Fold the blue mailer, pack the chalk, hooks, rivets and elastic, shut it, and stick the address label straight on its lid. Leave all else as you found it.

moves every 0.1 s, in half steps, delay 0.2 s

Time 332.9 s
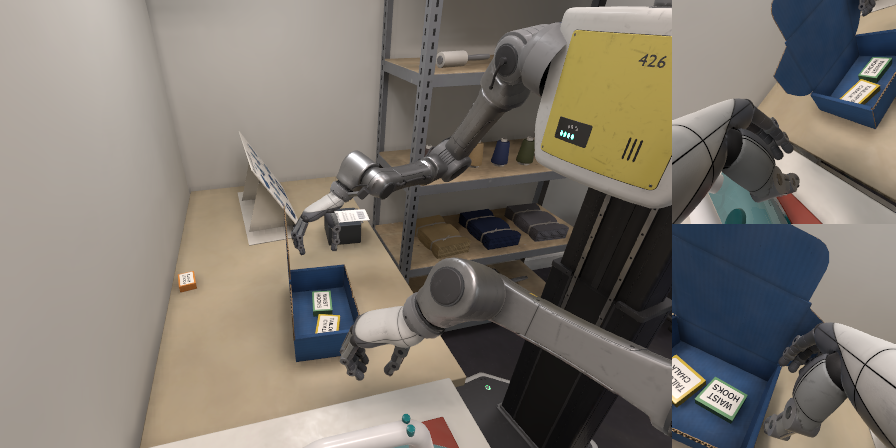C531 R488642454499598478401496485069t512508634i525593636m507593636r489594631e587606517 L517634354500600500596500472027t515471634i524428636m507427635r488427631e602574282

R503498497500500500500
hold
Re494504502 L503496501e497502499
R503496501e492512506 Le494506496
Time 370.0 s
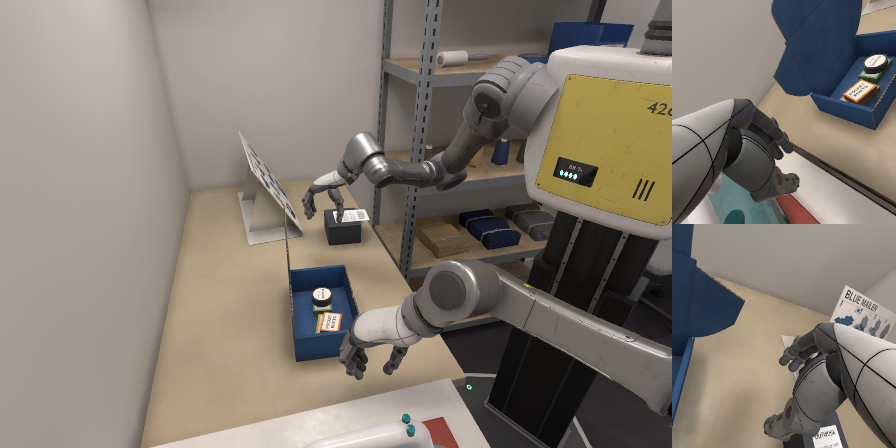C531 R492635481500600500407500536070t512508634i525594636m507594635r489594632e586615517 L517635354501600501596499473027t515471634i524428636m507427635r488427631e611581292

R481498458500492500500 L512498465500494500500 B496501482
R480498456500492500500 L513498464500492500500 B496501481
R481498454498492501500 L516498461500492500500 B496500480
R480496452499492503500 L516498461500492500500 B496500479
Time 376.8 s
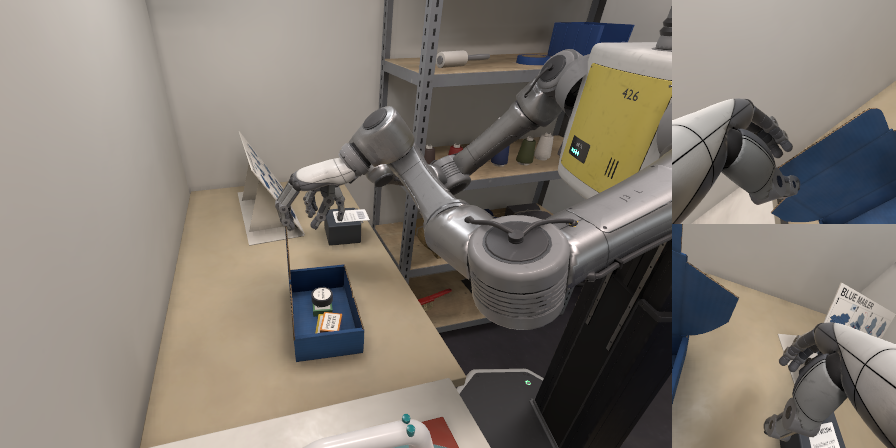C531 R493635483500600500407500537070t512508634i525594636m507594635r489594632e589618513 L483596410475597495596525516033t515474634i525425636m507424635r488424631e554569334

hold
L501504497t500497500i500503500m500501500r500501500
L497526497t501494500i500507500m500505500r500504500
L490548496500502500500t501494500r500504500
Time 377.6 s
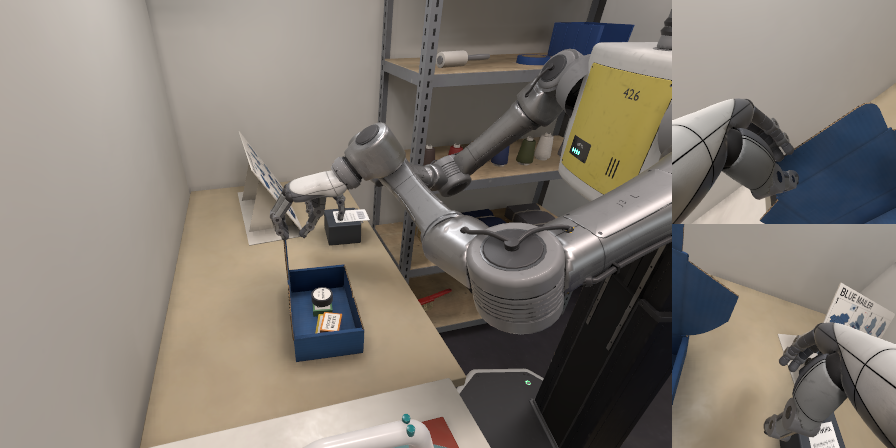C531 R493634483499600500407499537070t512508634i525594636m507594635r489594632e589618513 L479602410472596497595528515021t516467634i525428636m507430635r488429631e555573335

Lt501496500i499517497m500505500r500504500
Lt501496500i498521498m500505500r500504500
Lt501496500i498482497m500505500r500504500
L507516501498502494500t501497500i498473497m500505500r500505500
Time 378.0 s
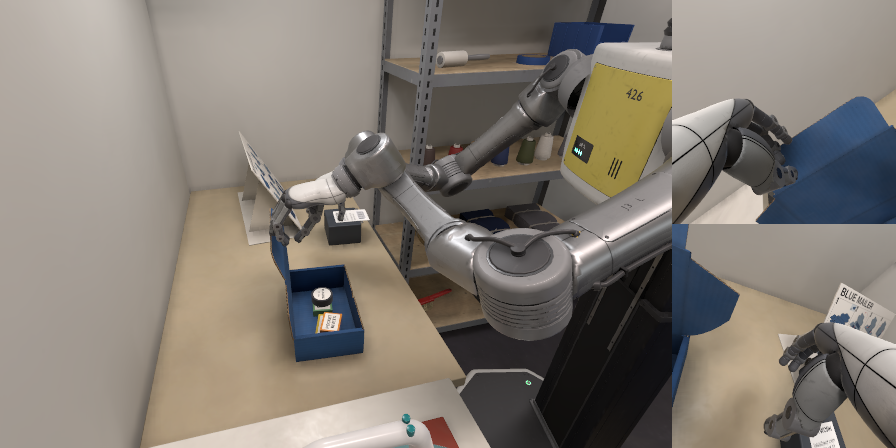C531 R493635483500600500407500537070t512508634i525594636m507594635r489594632e588618512 L478606409470595498594530515020t517462634i527414638m507437635r488434631e556574334

L518504501496500510500t501497500m500505500r500505500
L527502502495500526500t501497500m500504500r500505500
L527506502494500533500t501497500r500505500
L524508501495500535500t500501500i500502501r500495501
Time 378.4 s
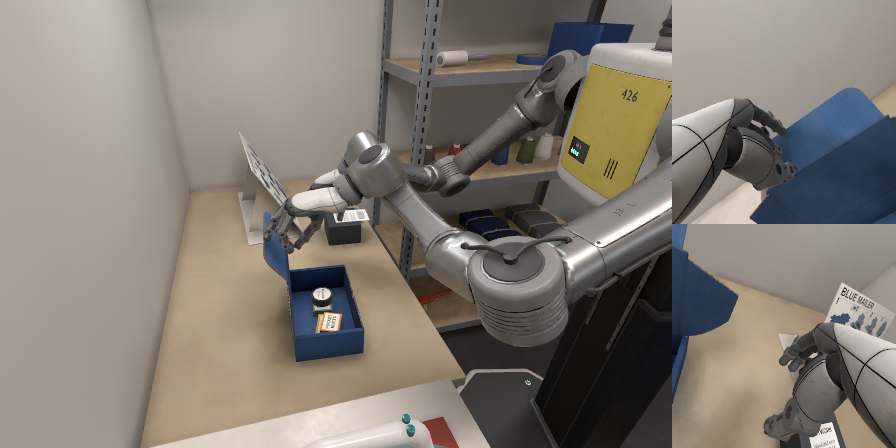C531 R493634483500600500407500537070t512508634i525594636m507594635r489594632e589618513 L479610410466594495593535514023t517457634i525393635m507444635r488440631e556577334

L523512504495500536500t500496498i500505501m500502499r500482500e515528500
L523516504494500537500t500500501i500501500m500501500r500494500
L523516504494500537500t500498501i500503500r500506499
L525518503494500537500i500502499r500506500
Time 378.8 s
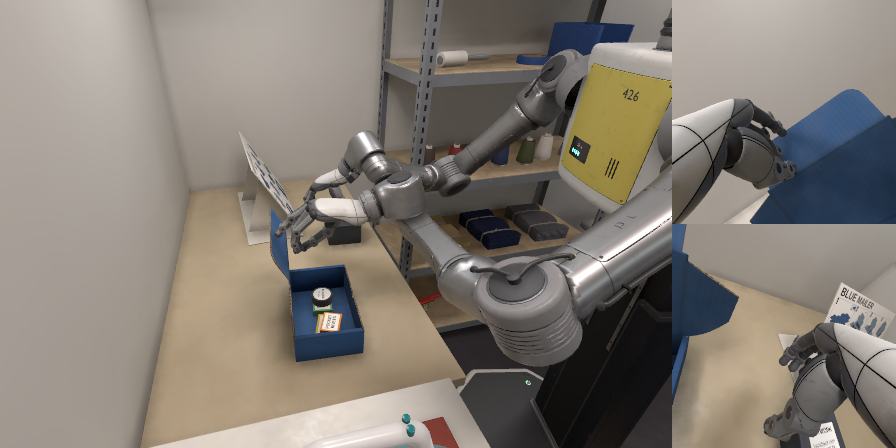C531 R493634483500600500407500537070t512508634i525594636m507594635r489594632e589618513 L483611410442581492580559512018t518455634i525396636m507445635r488431632e560584333

L522520502494500537500i500503500r500504500
L518524501495500536500i500504499r500505500e510524513
L516524502495500536500i500505500
L514526503494502537500i500505500r500505500
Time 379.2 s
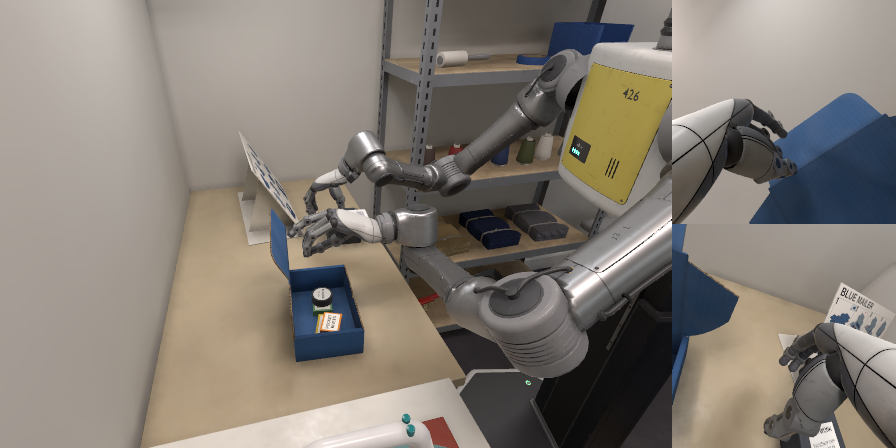C531 R493634483500600500407500537070t512508634i525594636m507594635r489594632e589618513 L487615411422561488561579509017t518455635i525399636m507445636r488439632e564591335

L512530502494502537500i500506500
L506534500495500536500i500505500
L501538497495500536500i500505500e507528545
L499538498494500533500i500505500e506524547
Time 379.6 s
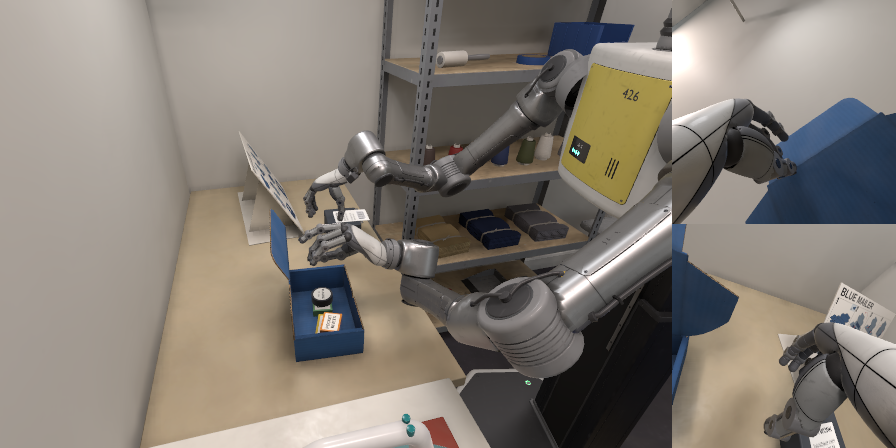C531 R493634483500600500407500537070t512508634i525594636m507594635r489594632e589618513 L489620411408536487536593505013t518455635i525407635m507445636r488444632e566597339

L497520499498500520500i500505500
Li500505500
L504498498i500505500
Li500505500
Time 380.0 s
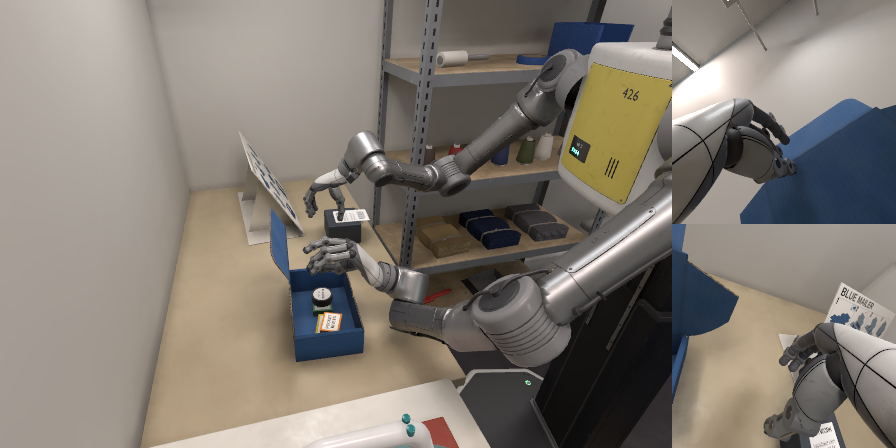C531 R493635483500600500407500537070t512508634i525594636m507594635r489594632e589618513 L488626411402517486516599503010t518455635i525413635m507445636r488445632e568602347

Li500505500
L502494499499500498500t499508499i500518500m500492499r500491500
L511472500502500484500t498511499i500515500m500488499
L520446501505498470500t498513500i500506500m500486500r500488500
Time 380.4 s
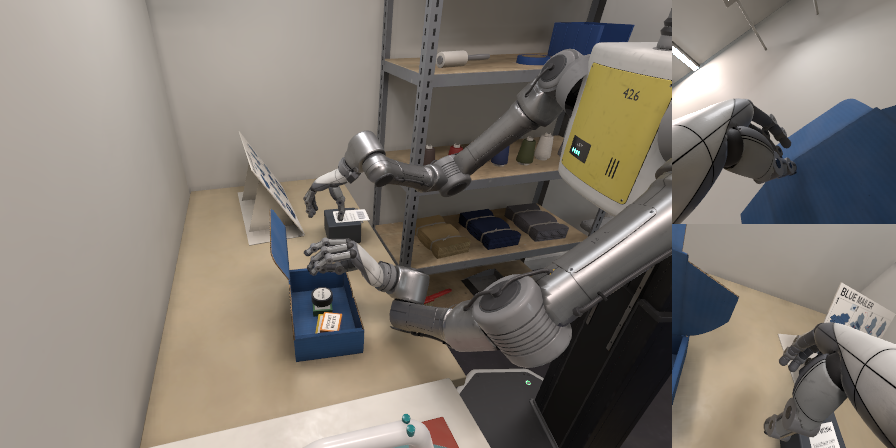C531 R493634483500600500407500537070t512508634i525594636m507594635r489594632e589618513 L488626411403517486517598503006t518455635i525420635m507445636r488444632e568602347

L520434502505498465500t498512500i500495500m500488501r500488500e487466458
L516436502505500465500t498511500i500491500m500489500r500487500e486466465
L507442501505500465500t498511500i500490500m500490500r500488500e487470473
L500444500506500467500t498511500i500490500m500490500r500489500e485470480
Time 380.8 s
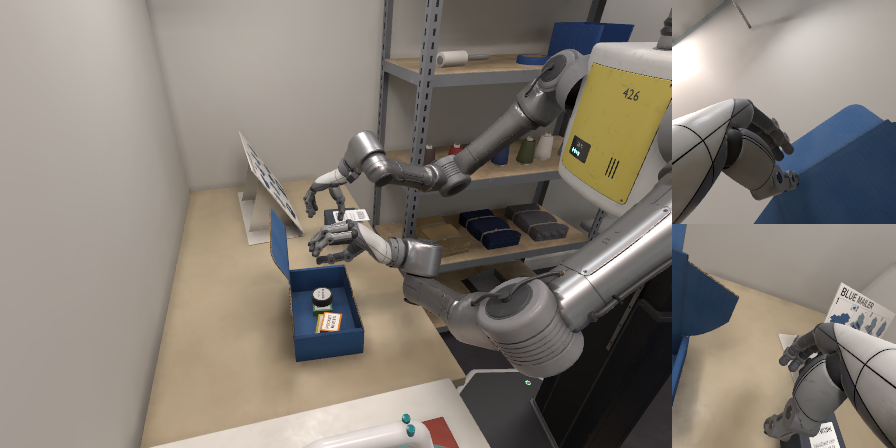C531 R493634483500600500407500537070t512508634i525594636m507594635r489594632e589618513 L492616412409539486539592506026t515470635i525428636m507428636r488428632e567597339

L497446499506500467500i500493500e486468486
L497448497505500465500e485468491
L495450498507500465500e483468496
L490456497507500465500e480468499
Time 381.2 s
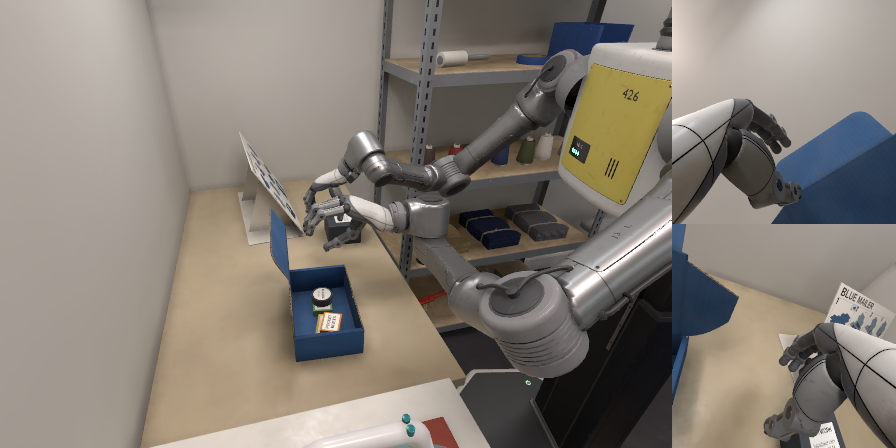C531 R493634483500600500407500537070t512508634i525594636m507594635r489594632e589618513 L492605412423562488562578509049t513482635i525417636m507416636r488416632e564590334

L483462496505500465500e480466504
L476470495505500465500e481466506
L470478495505500465500
L465488493505500465500
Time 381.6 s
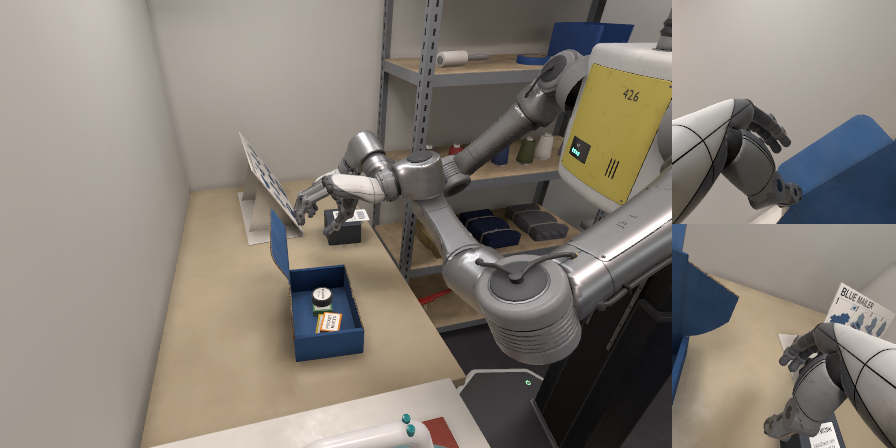C531 R493634483500600500407500537070t512508634i525594636m507594635r489594632e589618513 L489597411443582492581558513051t513483635i525416636m507416636r488415632e560583333

L460494493505500465500
L456498492505500465500
L453498491505500465500
L452500489505498465500
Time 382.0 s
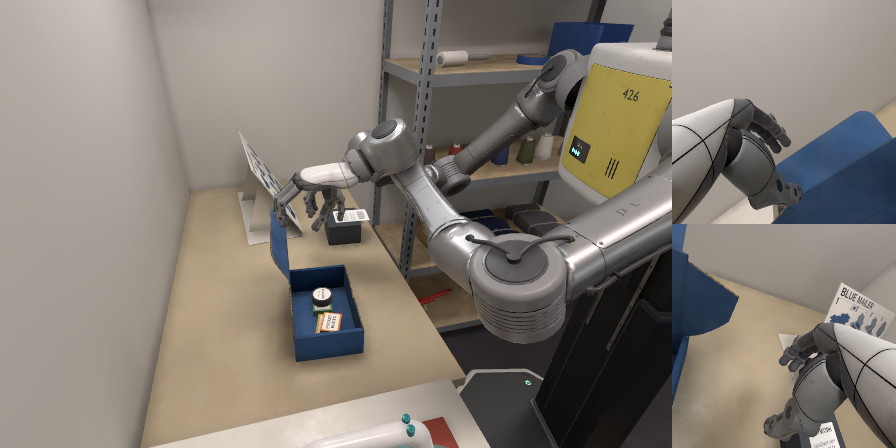C531 R493634483500600500407500537070t512508634i525594636m507594635r489594632e589618513 L481596410467594495593533514051t513483635i525416636m507416636r488415632e556576335

L452502489505498465500e478460531
L458502491507500469500
L475498493505500481500
L494498496
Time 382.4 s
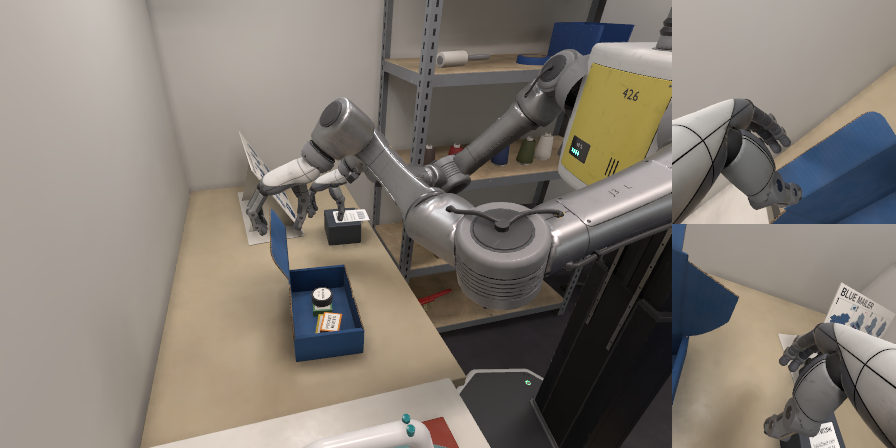C531 R493634483500600500407500537070t512508634i525594636m507594635r489594632e589618513 L471597409494600499599506515051t513483635i525416636m507416636r488415632e551568341

L501498497
hold
L504502498
L504524500
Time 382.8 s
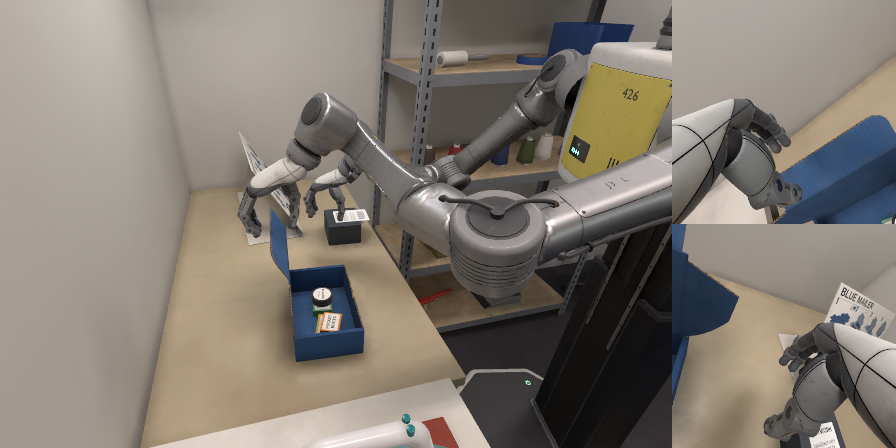C531 R493634483500600500407500537070t512508634i525594636m507594635r489594632e589618513 L469597408500600501599500515051t513483635i525416636m507416636r488415632e550566343

L506546500
L508556499
L508552499
L506530500
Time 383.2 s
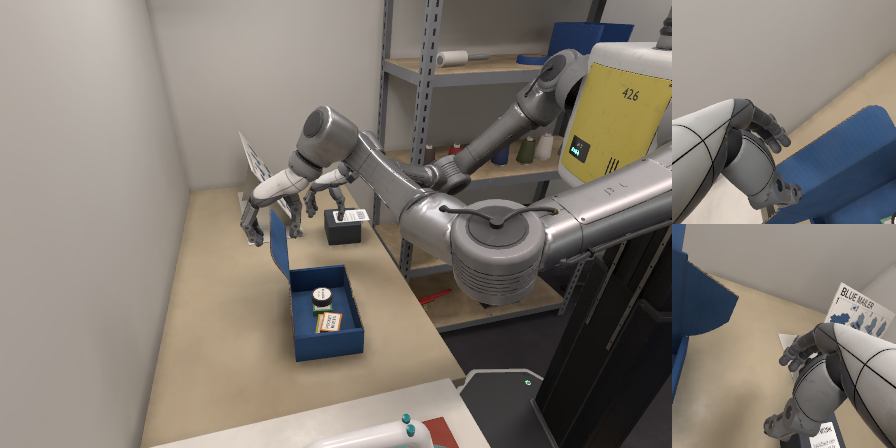C531 R493634483500600500407500537070t512508634i525594636m507594635r489594632e589618513 L470603408500600501599500515051t513483635i525416636m507416636r488415632e551569343

hold
hold
hold
Lt501493500i500504500m500504500r500504500
Lt501492500i500505500m500505500r500505500
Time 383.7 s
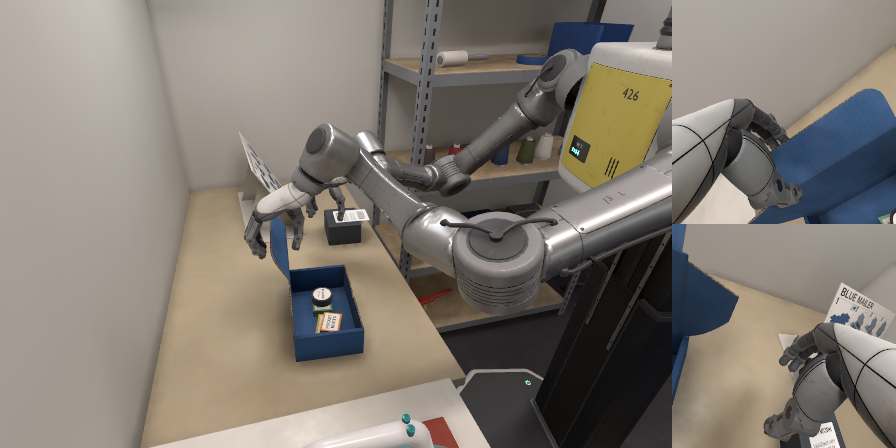C531 R493634483500600500407500537070t512508634i525594636m507594635r489594632e589618513 L471610409500600501599500515051t513483635i525416636m507416636r488415632e552573343

Lt501493500i500506500m500505500r500505500
Lt501494500i500506500m500506500r500505500
Lt501495500i500506500m500505500r500505500
Lt501495500i500506500m500506500r500505500
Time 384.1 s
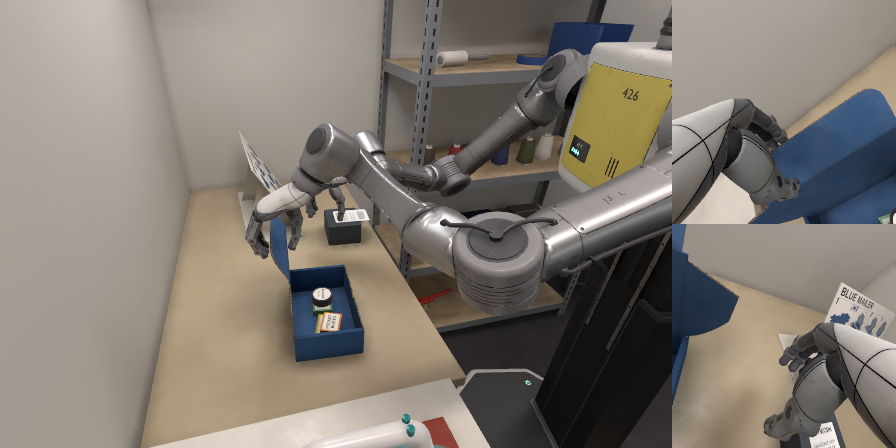C531 R493634483500600500407500537070t512508634i525594636m507594635r489594632e589618513 L471610409500600501599500515037t514475635i525422636m507421636r488421632e552573343

Lt501495500i500506500m500506500r500506500
Lt501495500i500506500m500506500r500506500
Lt501495500i500506500m500506500r500506500
Lt501495500i500506500m500506500r500506500
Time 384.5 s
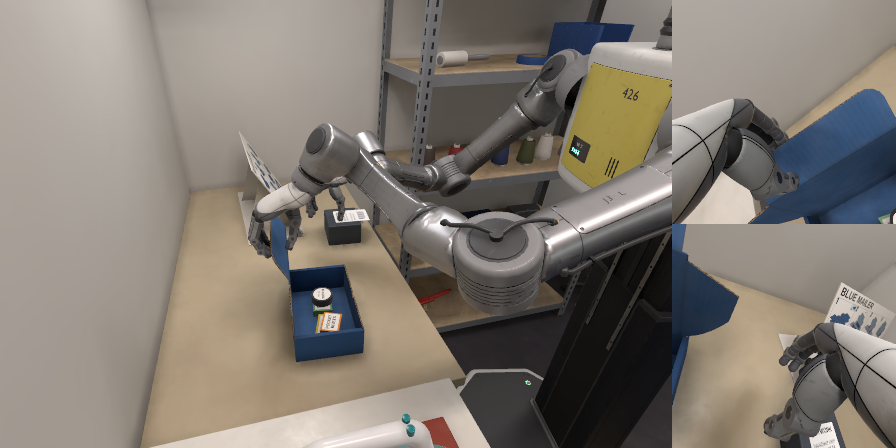C531 R493634483500600500407500537070t512508634i525594636m507594635r489594632e589618513 L471610409500600501599500515024t515469635i525429636m507428636r488427632e552573343

Lt501495500i500506500m500506500r500506500
Lt501495500i500506500m500506500r500506500
Lt501495500i500507500m500506500r500506500
Lt501495500i500507500m500506500r500506500
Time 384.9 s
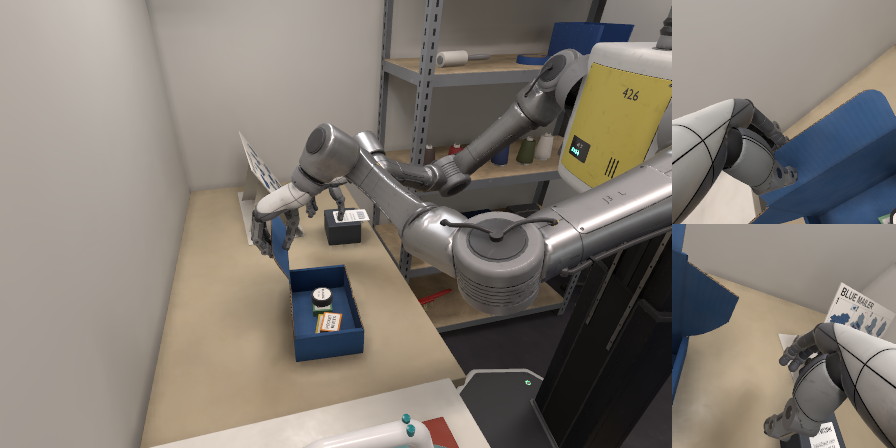C531 R493634483500600500407500537070t512508634i525594636m507594635r489594632e589618513 L471610409500600501599500515010t516463635i525437636m507436636r488435632e552573343

Li500502499m500505499r500506500
Lt501487495i498508496m500503498r500507500
Lt503473488i497515492m499505496
Lt505464482i496517490m499507495r501507497
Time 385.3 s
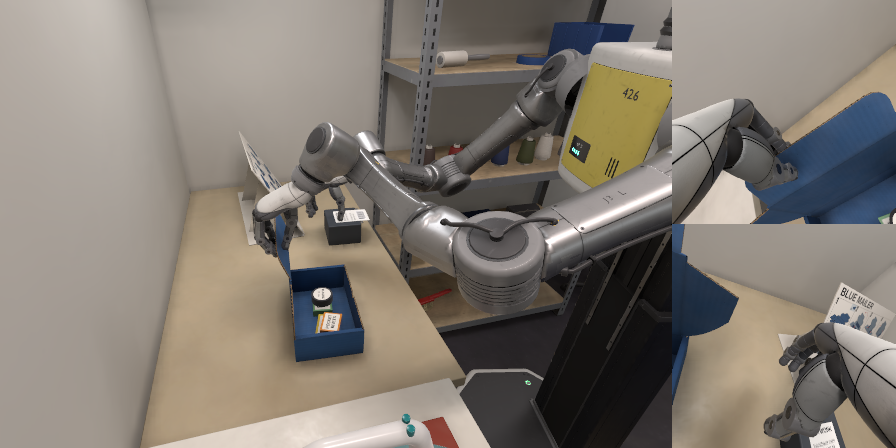C531 R493634483500600500407500537070t512508634i525594636m507594635r489594632e589618513 L471610409500600501599500515002t516461636i525442637m507444635r488443632e552573343

Lt504467484i496516493m499508496r501510496
Lt504469485i496516493m500509496r501510495
Lt503469485i498517492r500510495
Lt503469485
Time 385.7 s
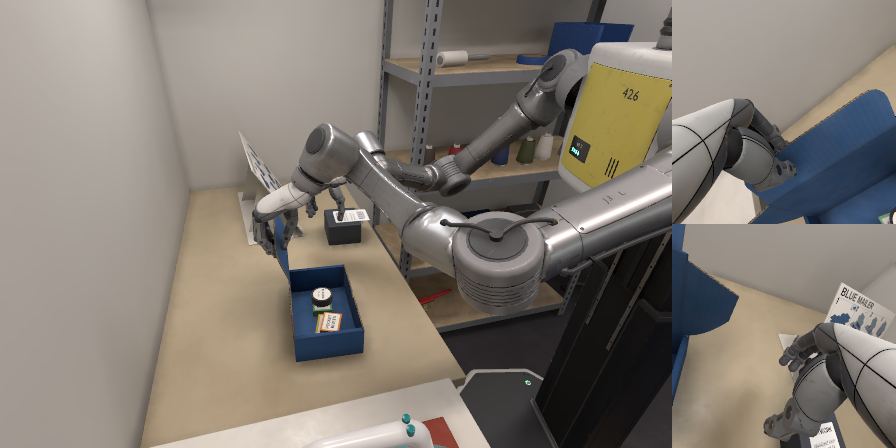C531 R493634483500600500407500537070t512508634i525594636m507594635r489594632e589618513 L471610409500600501599500515000t517457634i521444635m506443635r489443633e552573343

L504498500499500503500t504468485i493515493m499507496
L509498501500500504500t504468484i492514493r500508496
L511498500500500504500t504468484
L511498500498500505500t504469485i498516492
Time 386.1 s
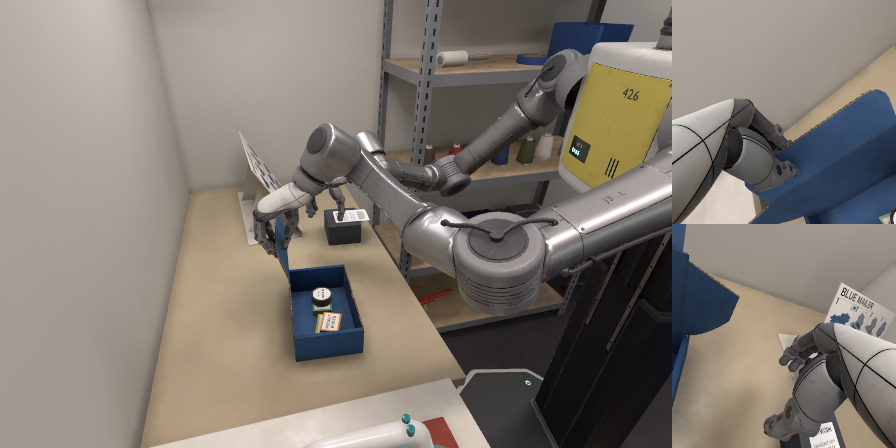C531 R493634483500600500407500537070t512508634i525594636m507594635r489594632e589618513 L471610409499600500599501515000t517458634i525444635m507444634r488444633e552573343

L511496500499498507500t503469485m499508496r501509496
L511496500500498506500t503469485
L511496500500500506500t503469485i491515493e500498494
L512494502498500505500t504468485m499507497e500498496
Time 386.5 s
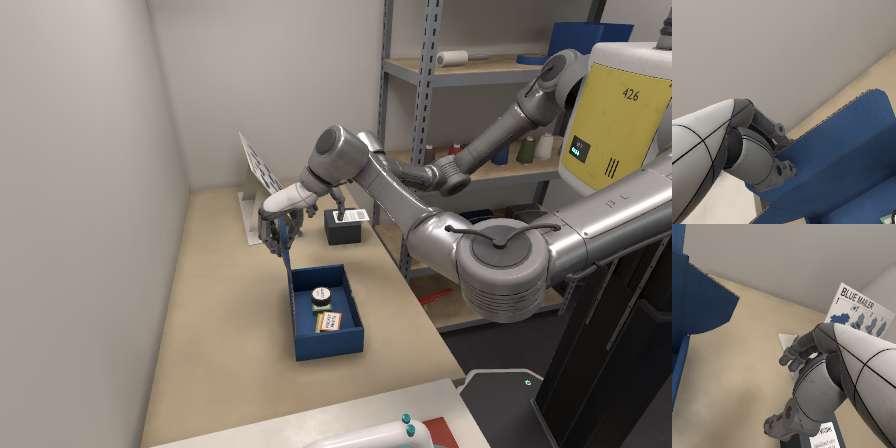C531 R493634483500600500407500537070t512508634i525594636m507594635r489594632e589618513 L473610409495600500599505515000t517458634i530445635m507444634r488444632e553575341

L511494500498500505500t504469484i493516492e502504499
L512496502500500506500t504469485e504506498
L511496500t503470485i501518492m500507496
Lt503471486
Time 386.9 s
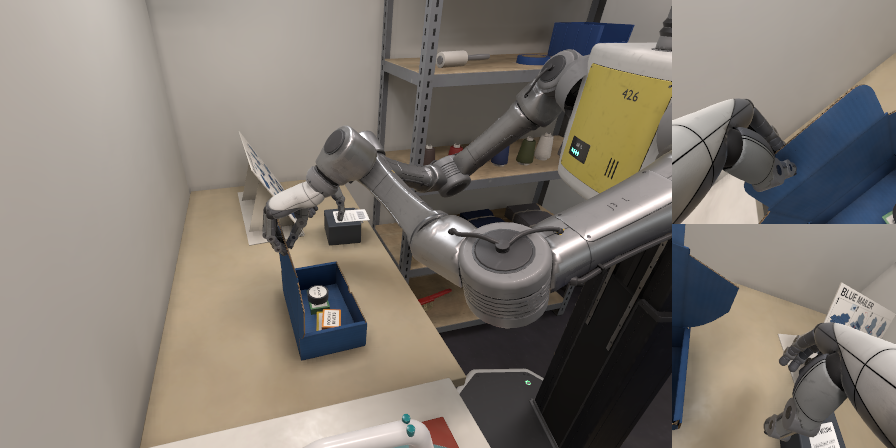C531 R493634483500600500407500537070t512508634i525594636m507594635r489594632e589618513 L474609409491600499598509515000t517456633i518443635m506444634r489446632e554575340

Lt502471486i501519491
L502496499498500501500t502471486
Lt502470486i496519491
Lt502470486i494518492
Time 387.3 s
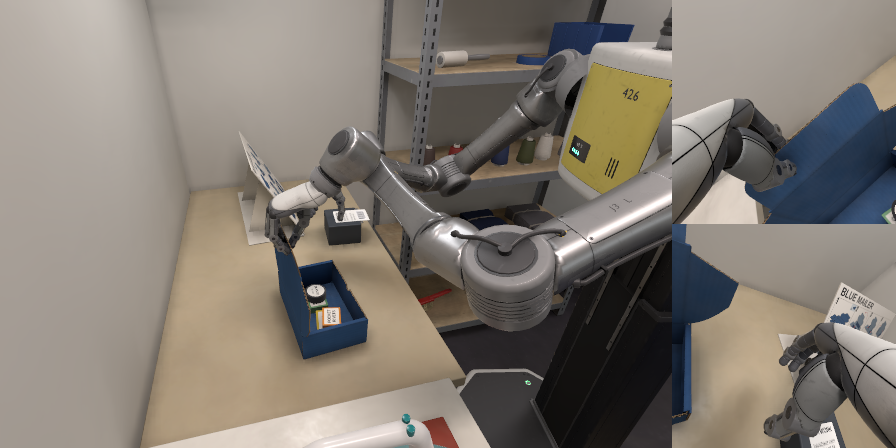C531 R493634483500600500407500537070t512508634i525594636m507594635r489594632e589618513 L475609409490599499598510515000t517457633i527442636m507444634r489447631e555576339

Lt502470486r500507496
Lt502471485i501519491
Lt502470486
L504498500499498507500t502470485
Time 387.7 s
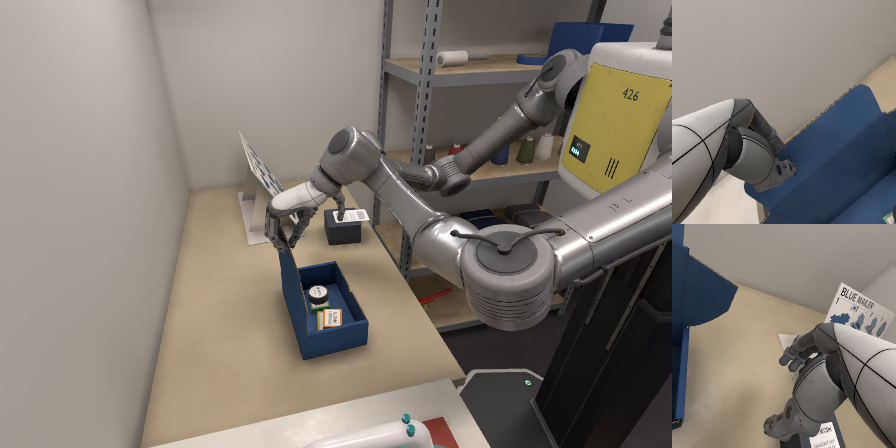C531 R493634483500600500407500537070t512508634i525594636m507594635r489594632e589618513 L475609409490599499598510515000t517457634i519443635m507444634r488447631e554575339

L512498502495498519500t502470486i496517492
L517498504490500528500t502470486
L519500503491500530500t501471486i498518492
L517500504491500530500t501471486i502520491
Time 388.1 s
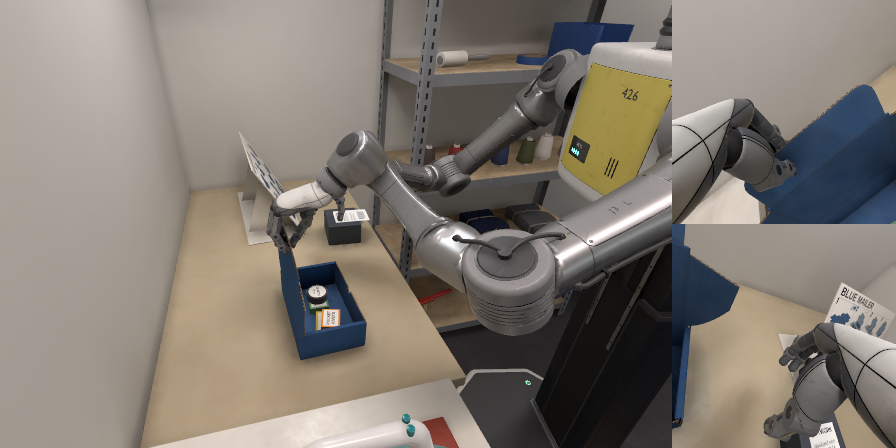C531 R493635483500600500407500537070t512508634i525594636m507594635r489594632e589618513 L476609409480598496597520515000t517456633i520443635m507444634r488446631e555577338

L517502504491500530500t501471486
L519502505491500530500t501471486i499519491
L521502504491500530500t500471486e507516501
L521504504491500530500t500471486e505514502
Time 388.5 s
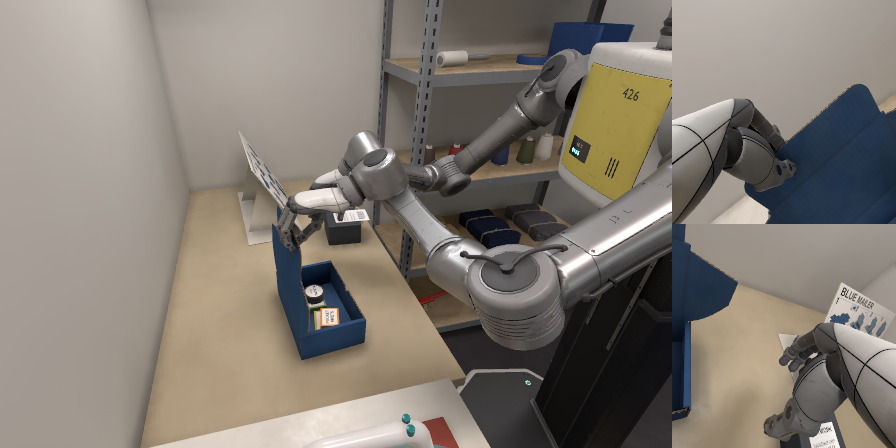C531 R493634483500600500407500537070t512508634i525594636m507594635r489594632e589618513 L478609410459591490590542513000t517456633i523442636m507444634r488447631e558582337

L519506505491500530500t500471486i500520491e506516504
L519508505491500530500t500471486
L519508505491500530500t500471486r501505497
L522512506490500528500t499471486i499519491
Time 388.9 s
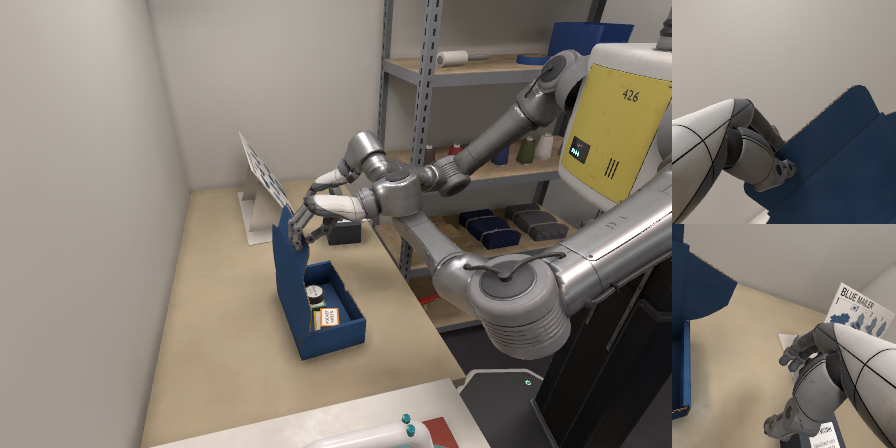C531 R493634483500600500407500537070t512508634i525594636m507594635r489594632e589618513 L482610411440578484578562509000t517456633i522442636m507444634r488447631e560586337

L524516505491500530500t499471486
L521512504493500525500t499471486
L512506502t499471486i499520491
Lt499472486
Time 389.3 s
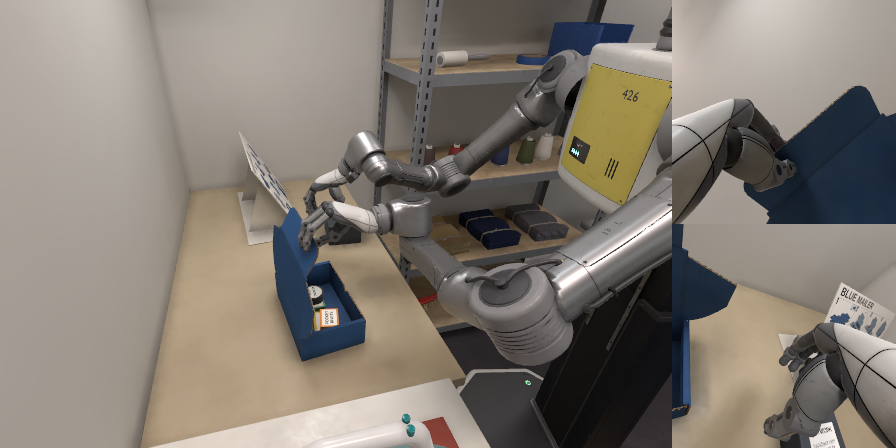C531 R493634483500600500407500537070t512508634i525594636m507594635r489594632e589618513 L486612412425562479563578504000t517456633i522442636m507444634r489447631e562591339

Lt499472486i498519491
Lt499471486i496517492
Lt499471486m499506497r500504498
L504504500498500505500t498476489i497515494m499505498
L510516503496500510500t497479491i496512495m499504498
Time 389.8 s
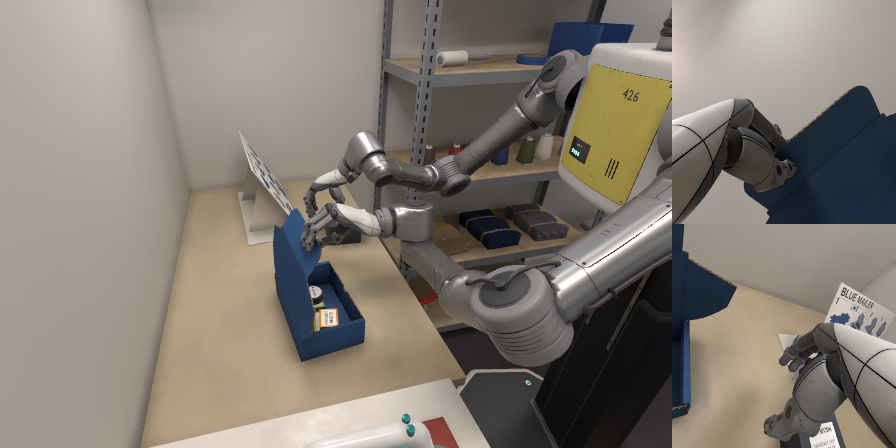C531 R493634483500600500407500537070t512508634i525594636m507594635r489594632e589618513 L486613413423560478561579504000t518456633i525442636m507444634r489447631e563592340

L510524503493500516500t496482492i497512495r500504498e504508509
L504528500492502518500t496484494i498512495m500504498r500504498
L499530498491502521500t495486495i498512496
L497534497490500523500t495488496i497511496r500504498
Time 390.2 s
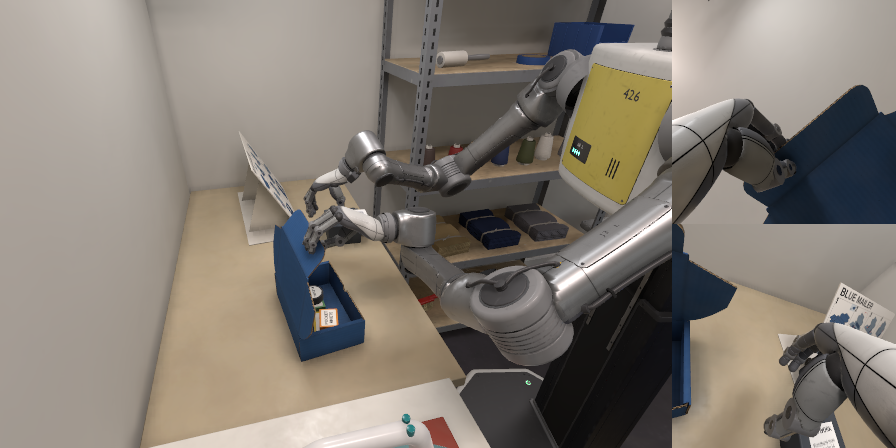C531 R493634483499600500407499537070t512508634i525594636m507594635r489594632e589618513 L488614413419554477555584502000t518455633i526441636m506443635r489446631e563593341

L495534498490500523500t495488495m500504499r500503499
L495532498491500521500t495488495
L496530495491500521500t495487495m500503499r500502499
L494528496489500522500t495486495
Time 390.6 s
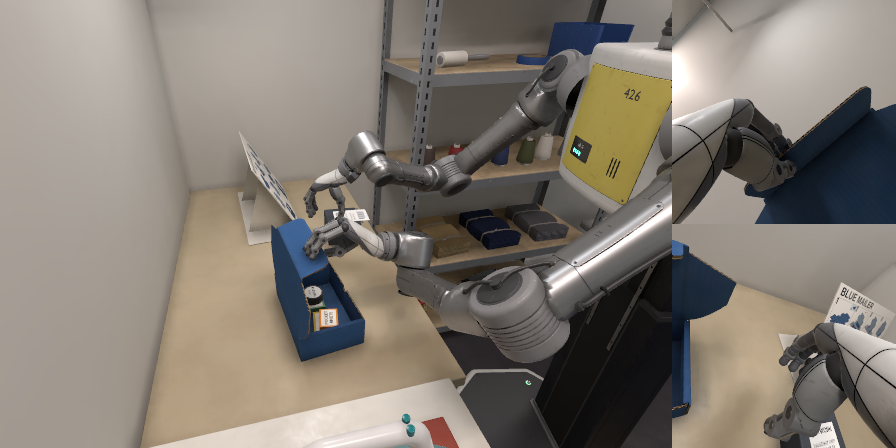C531 R493635483500600500407500537070t512508634i525594636m507594635r489594632e588618513 L487619413411537474539592496000t517456634i526440636m507443635r488447630e565597345

L491528495489500522500t495486495
L491530495491500521500t495487495r500501500
L491526495493500516500t495487495m499505498
L495518498t495488495
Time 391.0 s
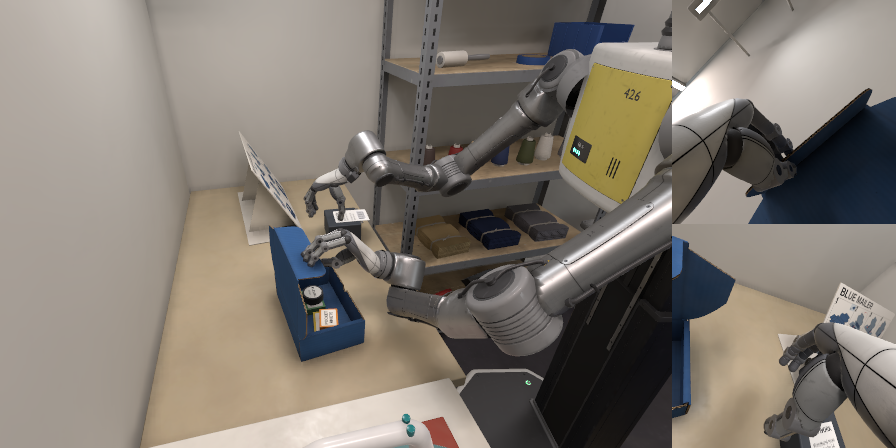C531 R493634483499600500407499537070t512508634i525594636m507594635r489594632e589618513 L486623412406518472522597489000t517457634i526440636m507442635r488446630e566600351

Lt495488495m499507497r501503498
Lt495488495
Lt495488496
Rt500502500i500498500m500496500r500497500 Lt497494498i499507498m500504498r500501500
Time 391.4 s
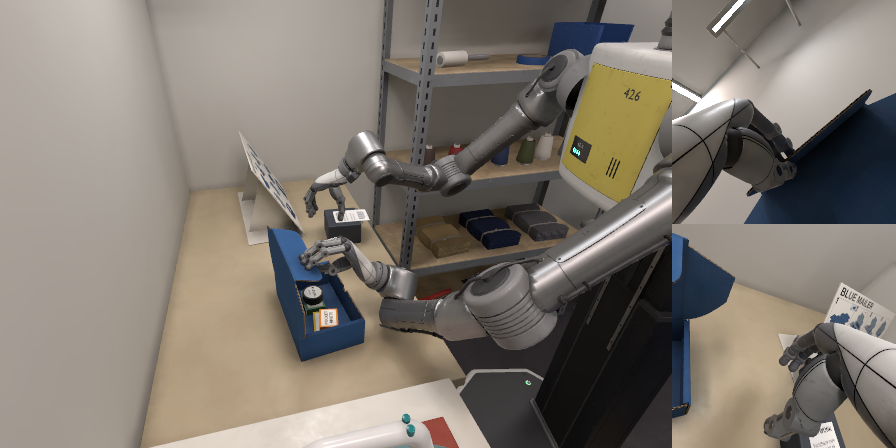C531 R493634483500600500407500537070t512508634i525594636m507594635r489594632e588618513 L485625412405508471513598486002t517457633i526438637m506440636r488445631e567602354

Rt501505500i500494500m500493500r500493500 Lt500499500i500501500m501500500r499500500
Rt501508500i500491500m500490500r500491500 Lt500501500i500499500m500499500r499499500
Rt502510500i500490500m500490500r500490500
Rt502510500i500490500 Li500501499m499500499r500499500
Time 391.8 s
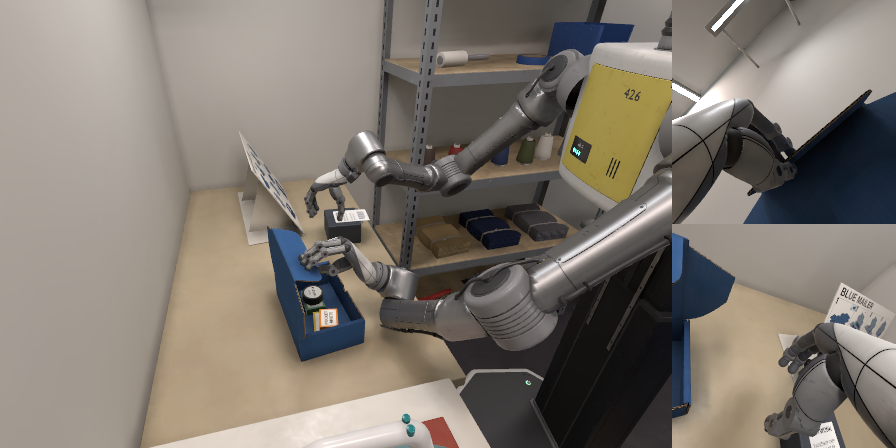C531 R493634483500600500407500537062t512511634i525590636m507589635r489589632e588618513 L485626412405509471514598486004t517458634i526436637m507438636r488444632e567602354

Rt501508500i500494500m500495500r500495500 Lt500501500i500501499m500500499
Rt500503500i500496500m500496500r500496500 Lt499505500i499497499m500496499r501495500
Rt500499500m500499500 Lt498510500i499493498m500491499r501486501
Rt500504499i500495499m500498499 Lt498512500i499491497m500488499r501479500
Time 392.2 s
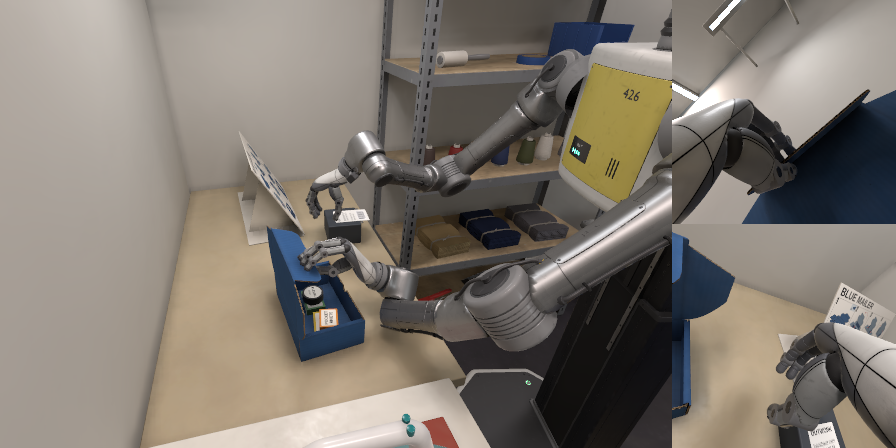C531 R493634483500600500407500537041t514522634i525579636m507579635r489580632e589618513 L485626412405510471515598486008t517459634i526434637m506437636r488442632e567602354

Rt500501500i500499500m500499500 Lt498513500i498490497m501486499r501487498
Rt500503500i500499500 L502500499i498493498m501489499r500493499
Rt500500501i500502500 Lt499504500m501496500r499499500
Li500501500m500503501
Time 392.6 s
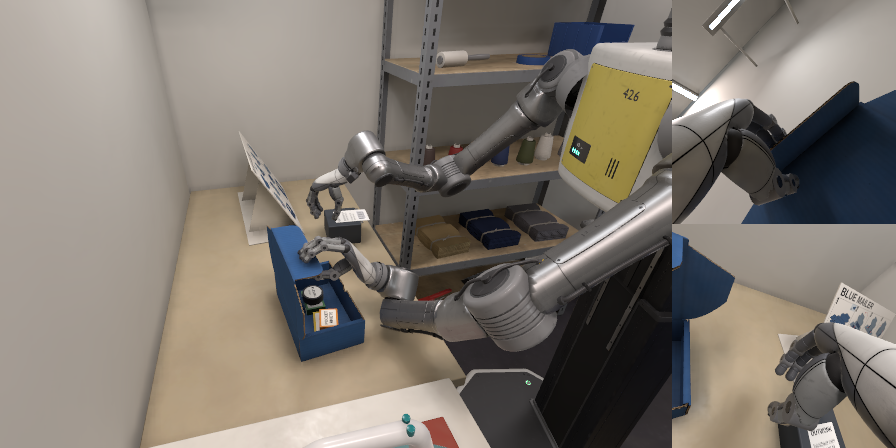C531 R493634483500600500407500537037t514524634i525576636m507577635r489578632e589618513 L484626412405510471515598486037t515474634i524419634m506421635r489423631e567602354

Li500503500
Rt500500499 L524490505502502499500i501505500m500504500e496494495
L563476515i501506501m500504500e507504480
L575470510508504493500i501505501m500503500e525522462
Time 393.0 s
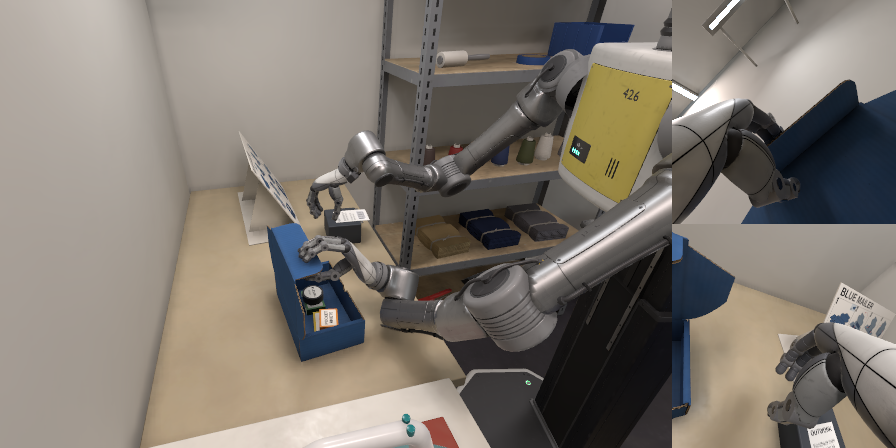C531 R493634483500600500407500537037t514524635i525577635m507577635r489578632e589618513 L485626412405510471515598486042t514476634i523417634m507420636r488422631e567602354

L559474491518508486500i501505501m500501500e536528446
L537480474525510483500
L523488467527512480500m500499500
L516492465528512480500i500499500
